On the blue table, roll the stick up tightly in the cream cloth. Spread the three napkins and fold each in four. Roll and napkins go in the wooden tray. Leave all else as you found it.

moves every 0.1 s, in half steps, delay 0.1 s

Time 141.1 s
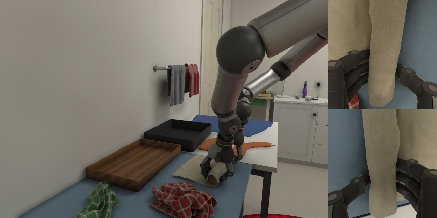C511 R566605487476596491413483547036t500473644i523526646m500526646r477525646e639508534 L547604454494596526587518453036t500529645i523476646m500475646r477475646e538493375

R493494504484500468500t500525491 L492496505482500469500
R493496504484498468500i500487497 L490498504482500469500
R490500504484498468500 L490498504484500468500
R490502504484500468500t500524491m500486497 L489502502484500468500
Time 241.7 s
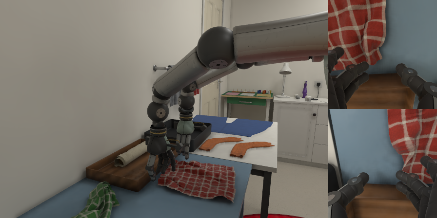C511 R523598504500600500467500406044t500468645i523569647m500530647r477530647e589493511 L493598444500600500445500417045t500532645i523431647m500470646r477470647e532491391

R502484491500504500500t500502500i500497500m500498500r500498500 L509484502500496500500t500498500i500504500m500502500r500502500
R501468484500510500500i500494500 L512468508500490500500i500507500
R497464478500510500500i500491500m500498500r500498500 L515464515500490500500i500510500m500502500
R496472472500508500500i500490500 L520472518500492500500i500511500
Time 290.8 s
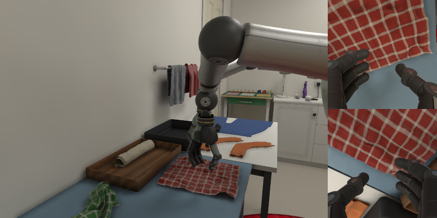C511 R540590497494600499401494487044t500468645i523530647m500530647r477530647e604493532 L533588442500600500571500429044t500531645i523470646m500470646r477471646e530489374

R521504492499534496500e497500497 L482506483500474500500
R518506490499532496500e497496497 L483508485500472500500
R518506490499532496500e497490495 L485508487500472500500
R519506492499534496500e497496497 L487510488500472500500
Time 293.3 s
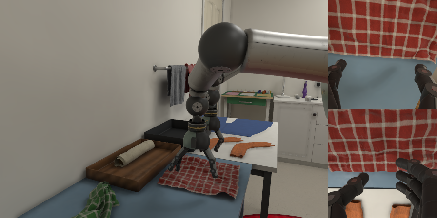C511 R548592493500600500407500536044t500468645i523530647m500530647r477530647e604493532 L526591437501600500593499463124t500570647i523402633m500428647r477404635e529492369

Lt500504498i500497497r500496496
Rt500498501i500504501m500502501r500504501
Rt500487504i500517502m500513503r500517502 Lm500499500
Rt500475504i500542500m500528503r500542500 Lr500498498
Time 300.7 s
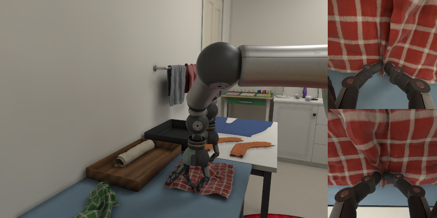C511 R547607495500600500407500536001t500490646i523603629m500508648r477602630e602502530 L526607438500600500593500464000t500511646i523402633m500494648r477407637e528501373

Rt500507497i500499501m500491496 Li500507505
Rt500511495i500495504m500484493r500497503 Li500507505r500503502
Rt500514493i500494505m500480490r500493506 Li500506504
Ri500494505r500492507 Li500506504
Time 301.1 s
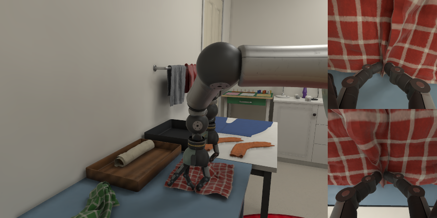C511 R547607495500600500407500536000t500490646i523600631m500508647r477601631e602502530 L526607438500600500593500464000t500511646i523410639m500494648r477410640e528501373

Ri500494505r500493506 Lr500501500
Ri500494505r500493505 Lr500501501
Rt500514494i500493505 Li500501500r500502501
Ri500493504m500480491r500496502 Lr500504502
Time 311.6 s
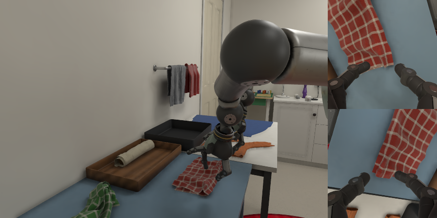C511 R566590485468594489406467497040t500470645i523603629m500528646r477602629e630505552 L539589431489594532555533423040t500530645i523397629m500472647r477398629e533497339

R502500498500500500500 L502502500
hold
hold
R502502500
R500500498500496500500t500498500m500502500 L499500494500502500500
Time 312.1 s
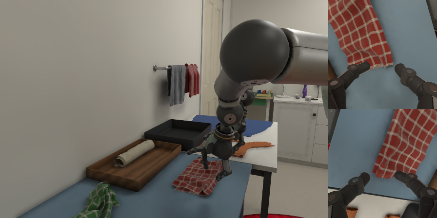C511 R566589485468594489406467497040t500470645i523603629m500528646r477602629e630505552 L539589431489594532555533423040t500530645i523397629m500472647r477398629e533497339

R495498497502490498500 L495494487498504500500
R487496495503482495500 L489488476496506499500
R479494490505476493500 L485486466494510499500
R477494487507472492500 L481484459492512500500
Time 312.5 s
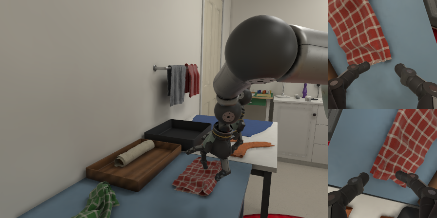C511 R563588484472595487406471485043t500468645i523603629m500530646r477602629e626503550 L537587426491595530551530420040t500530645i523397629m500472647r477398629e535495335

R478496484507470492500 L481484457491512498500
R478498484506468491500 L481484459491512498500
R476498485506468491500 L483486459492512500500
R474500483507470492500 L481486459492512500500
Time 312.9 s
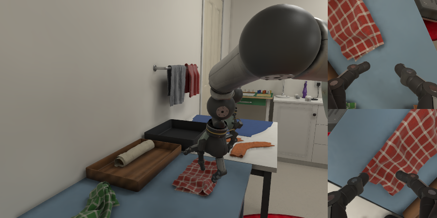C511 R558587481482597486410478461044t500468645i523603629m500530646r477602629e617501544 L532583417494597525544525414040t500530645i523397629m500472647r477398629e538493328

R475502481507470492500e456480464 L481488457492512500500e512484481
R475502481507470492500 L481490459492512500500
R474502481507470496500 L483492459492512500500
R475506479509470496500 L483492457490514500500
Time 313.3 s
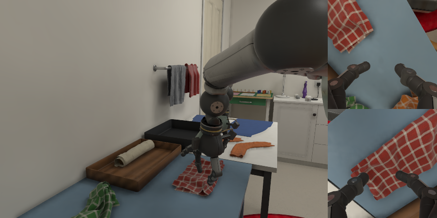C511 R552588476490599488421485440044t500468645i523603629m500530646r477602629e607498536 L528581407497598519535519408040t500530645i523397629m500472647r477398629e541491323

R475510477509470496500 L483492457490514502500
R472512475509470496500e453482442 L485492458492514502500
R472514475509470496500e454472436 L485492458492514502500
R472514473509470496500e458476437 L485494456490514500500
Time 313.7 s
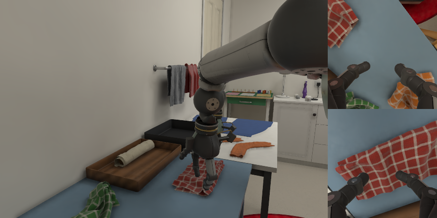C511 R545590471496600494437493423044t500468645i523603629m500530646r477602629e597494524 L524579397498599514525514404040t500530645i523397629m500472647r477398629e544491319

R472516473509470496500e460488435 L483494457490514500500
R474516475508474498500 L486496464492512502500
R481514479506478499500 L490498471494510501500
R489510488504486499500 L494500483496506501500
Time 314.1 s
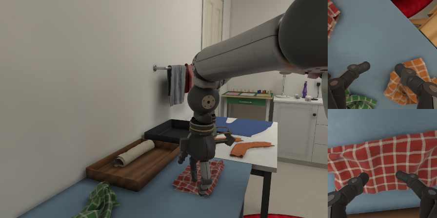C511 R539593466500600499454499411044t500468645i523603629m500530646r477602629e590493511 L520578389499600508516508402040t500530645i523397629m500472647r477398629e546491316

L501500494
hold
hold
hold
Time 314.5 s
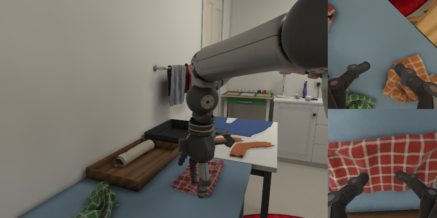C511 R539594465500600500456500410044t500468645i523603629m500530646r477602629e589493510 L520578388499600507515507401040t500530645i523397629m500472647r477398629e546491316

hold
R504512499
R504522499
R504532499
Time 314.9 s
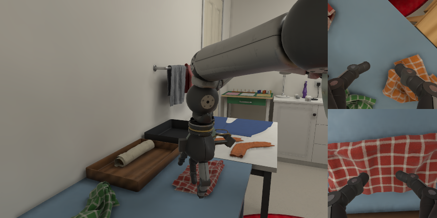C511 R539596465500600500455500410044t500468645i523603629m500530646r477602629e589495510 L520578388499600507515507401040t500530645i523397629m500472647r477398629e546491316

R502536500
R502534500
R502528500
R504524499
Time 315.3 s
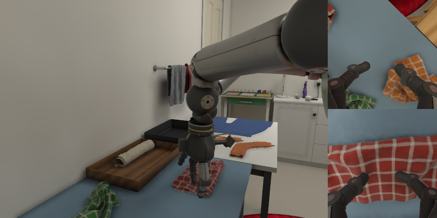C511 R539603465500600500455500410044t500468645i523603629m500530646r477602629e588499509 L520578388499600507515507401040t500530645i523397629m500472647r477398629e546491316

R504520501
R502516502
R502514502
R502512502
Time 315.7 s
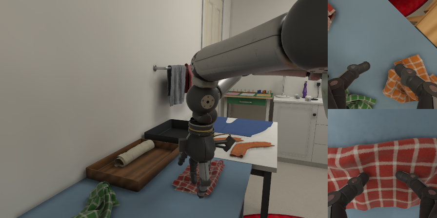C511 R539607465500600500455500410044t500468645i523603629m500530646r477602629e588502508 L520578388499600507515507401040t500530645i523397629m500472647r477398629e546491316

R502510502
hold
R502504502
hold
Rm500501501
hold
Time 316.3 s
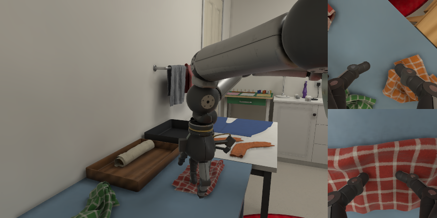C511 R539608465500600500456500410043t500468645i523603629m500529646r477602629e588502508 L520578388499600507515507401040t500530645i523397629m500472647r477398629e546491316

hold
Rt500504500m500498501
R502506502t500505500m500496500
Rm500495500
Rt500505500
Rt500505500m500496500
Rt500505500m500496500
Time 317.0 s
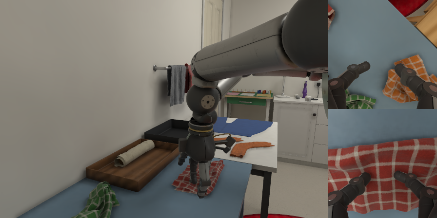C511 R539608465500600500456500410036t500472645i523603629m500526646r477602629e588502508 L520578388499600507515507401040t500530645i523397629m500472647r477398629e546491316

Rt500505500m500496500
Rt500505500m500496500
Rt500505500m500496500
Rt500505500m500496500
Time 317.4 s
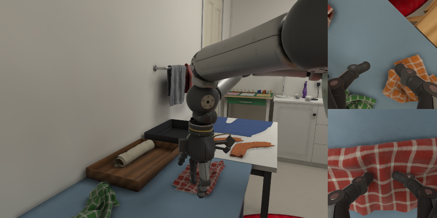C511 R539608465500600500455500410028t500477645i523603629m500523646r477602629e588502508 L520578388499600507515507401040t500530645i523397629m500472647r477398629e546491316

Rt500505500m500496500
Rt500505500m500496500
Rt500505500
Rt500504500m500496500
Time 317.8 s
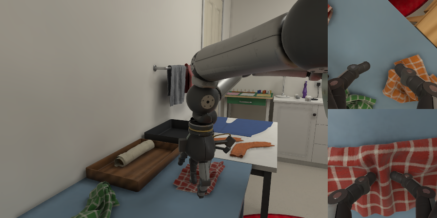C511 R539608465500600500455500410020t500482645i523603629m500519646r477602629e588502508 L520578388499600507515507401040t500530645i523397629m500472647r477398629e546491316

Rt500504500
Rt500504500m500496500
Rt500504500
Rt500504500m500496500
Rt500504500
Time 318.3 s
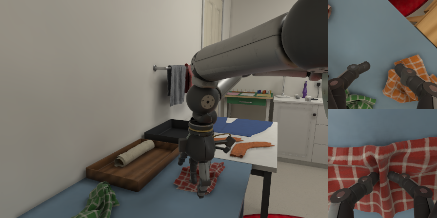C511 R539608465500600500455500410011t500486645i523603629m500516646r477602629e588502508 L520578388499600507515507401040t500530645i523397629m500472647r477398629e546491316

Rt500504500m500496500
Rt500504500
Rt500499500m500496500
Rt500499500m500496500
Rm500495500
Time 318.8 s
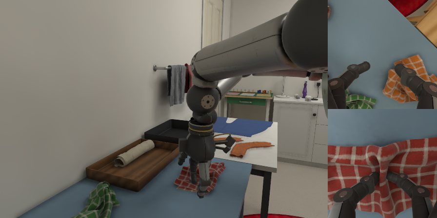C511 R539608465500600500455500410007t500488645i523603629m500513646r477602629e588502508 L520578388499600507515507401040t500530645i523397629m500472647r477398629e546491316

Rm500495500
R504506501m500495500
Rt500502499m500497499
Rt500507498i500497503m500491496r500497503
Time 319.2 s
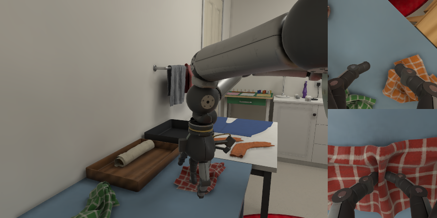C511 R539608464499600500456500410005t500487645i523603629m500510647r477602629e588502508 L520578388499600507515507401040t500530645i523397629m500472647r477398629e546491316

Rt500511496i500494505m500486493r500494505
Rt500511496m500484493
Ri500494505r500494505
Rt500509496i500494505r500494505
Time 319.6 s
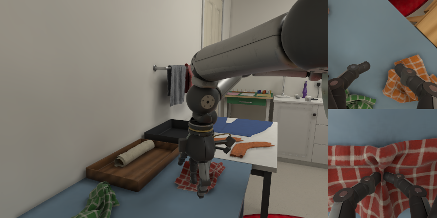C511 R539608465500600500455500410000t500490644i523597633m500508646r477597634e588502508 L520578388499600507515507401040t500530645i523397629m500472647r477398629e546491316

Ri500493505r500493505
Ri500493505r500493505
Ri500494504r500495504
Ri500494504r500494504
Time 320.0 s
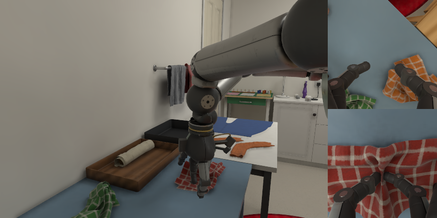C511 R539608465500600500455500410000t500490644i523590639m500508646r477590639e588502508 L520578388499600507515507401040t500530645i523397629m500472647r477398629e546491316

Rr500497502
Rr500499500
hold
Rr500504497
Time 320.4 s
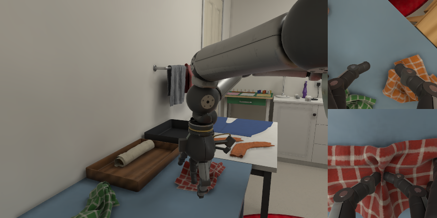C511 R539608465500600500455500410000t500490644i523585642m500508646r477584643e588502508 L520578388499600507515507401040t500530645i523397629m500472647r477398629e546491316

hold
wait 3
R502490502
R502474502
R502456502e502464500
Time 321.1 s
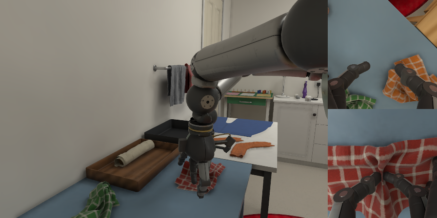C511 R539605465500600500455500410000t500490644i523585642m500507646r477583643e588501509 L520578388499600507515507401040t500530645i523397629m500472647r477398629e546491316

R502444500
R502440502500502500500
R503440503
R501440504500504500500
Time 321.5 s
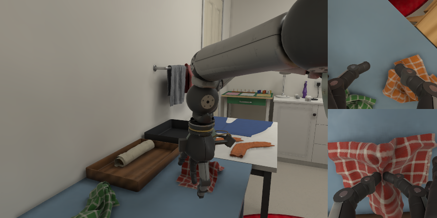C511 R539592465500600500455500411000t500490644i523585642m500507646r477583643e589492510 L520578388499600507515507401040t500530645i523397629m500472647r477398629e546491316

R499438506500506500500e507450494
R499438506500508498500e510440492
R498440509500510500500e511448494
R495444513500514500500e511456496
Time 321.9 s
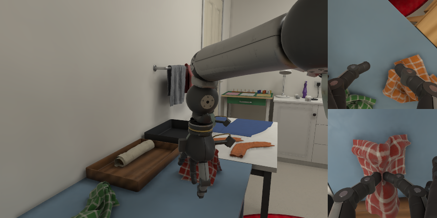C511 R538578466500600500449500414000t500490644i523585642m500507646r477583643e592481510 L520578388499600507515507401040t500530645i523397629m500472647r477398629e546491316

R493446516500516500500e510454490
R493456514500512500500e510460490
R494468509500508500500
R499484506500506500500
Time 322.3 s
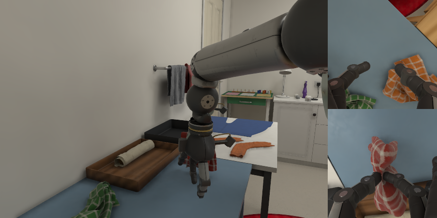C511 R536568469500600500442500419000t500490644i523585642m500507646r477583643e594473509 L520578388499600507515507401040t500530645i523397629m500472647r477398629e546491316

hold
hold
hold
hold
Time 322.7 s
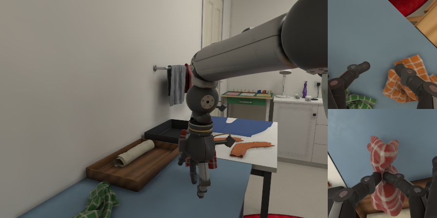C511 R536568469500600500441500420000t500490644i523585642m500507646r477583643e594473509 L520578388499600507515507401040t500530645i523397629m500472647r477398629e546491316

hold
hold
hold
hold
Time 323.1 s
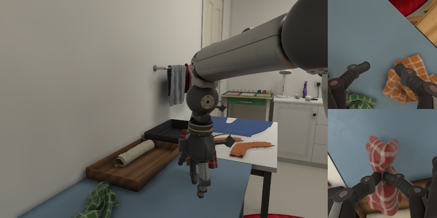C511 R536568469500600500441500420000t500490644i523585642m500507646r477583643e594473509 L520578388499600507515507401040t500530645i523397629m500472647r477398629e546491316

hold
hold
hold
hold
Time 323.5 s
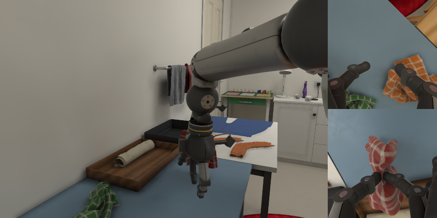C511 R536568469500600500441500420000t500490644i523585642m500507646r477583643e594473509 L520578388499600507515507401040t500530645i523397629m500472647r477398629e546491316

hold
hold
hold
hold
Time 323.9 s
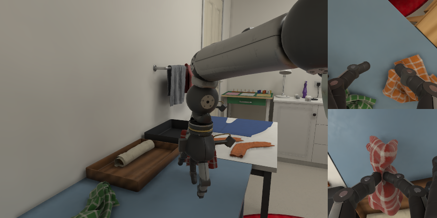C511 R536568469500600500441500420000t500490644i523585642m500507646r477583643e594473509 L520578388499600507515507401040t500530645i523397629m500472647r477398629e546491316

hold
hold
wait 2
R499500504498506502500
R494500509495514505500
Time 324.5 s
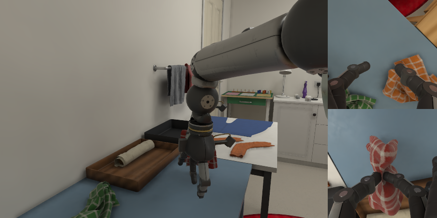C511 R536568469500600500440500420000t500490644i523585642m500507646r477583643e595473510 L520578388499600507515507401040t500530645i523397629m500472647r477398629e546491316

R488500513491522508500
R485498517490528508500
R485498517490530508500
R485500517490530510500
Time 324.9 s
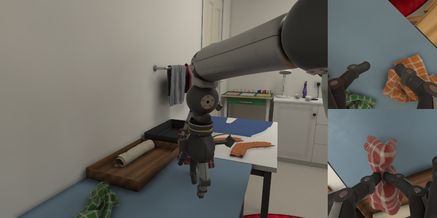C511 R532567472494600494427491432000t500490644i523585642m500507646r477583643e597476516 L520578388499600507515507401040t500530645i523397629m500472647r477398629e546491316

R485502515492530510500
R485500515490530510500
R485500515490530510500
R487502515490530510500
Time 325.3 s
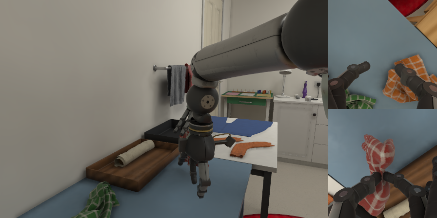C511 R528567475485598489414481452000t500490644i523585642m500507646r477583643e600480523 L520578388499600507515507401040t500530645i523397629m500472647r477398629e546491316

R486502513492530512500e515508523
R487502515495528515500e514504519
R484502514495528517500
R484504514495528517500
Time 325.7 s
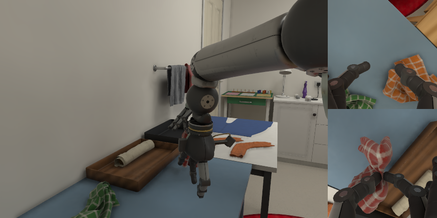C511 R524567478472596489408471473000t500490644i523585642m500507646r477583643e603482528 L520578388499600507515507401040t500530645i523397629m500472647r477398629e546491316

R483504516495528517500
R484504514495528515500
R484506512495528515500
R488510511495528517500
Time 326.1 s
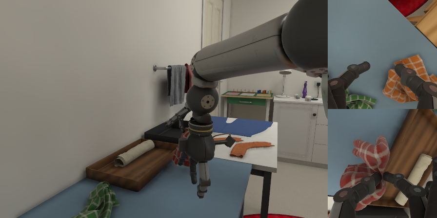C511 R520568481459591493409459495000t500490644i523585642m500507646r477583643e605486531 L520578388499600507515507401040t500530645i523397629m500472647r477398629e546491316

R490510510495530517500
R494510509495528517500
R501520506497524517500e498512502
R509530502499520516500
